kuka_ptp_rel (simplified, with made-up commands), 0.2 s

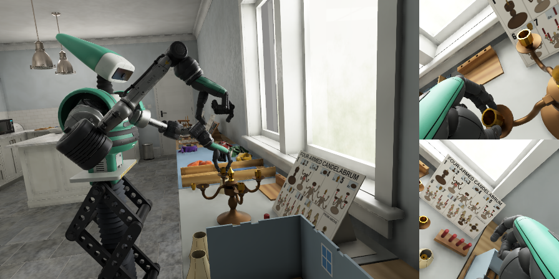R joints 47 70 -10 115 77 -95 20, 436 -335 463, -1 0 -100, 98 18 -1, 40, tips 15 9 117, 15 85 118, 6 43 74, -10 40 66, -22 39 59. L joints 56 37 -71 113 26 -93 83, 472 94 198, 0 0 -100, -96 -29 0, 22, tips 15 -28 124, 23 -65 125, 6 -65 124, -10 -40 63, -21 -39 57. Torso joints 360. Base. Camera 396 -1133 538, 2 99 -16, 100 -3 -8

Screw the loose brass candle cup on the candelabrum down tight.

R: PTP_REL {A1 0.02, A2 -0.06, A3 -0.08, A4 -0.12, A5 -0.06, A6 0.03, A7 -0.08}
R: GRIP(40.6)
L: PTP_REL {A1 0.20, A2 7.23, A3 0.36, A4 1.61, A5 7.80, A6 17.21, A7 -21.27}
L: GRIP(6.7)
L: SET_ring({ring_x 0.1, ring_y 0.1, ring_z -2.5})
L: SET_little({little_x -0.4, little_y 0.0, little_z -1.2})
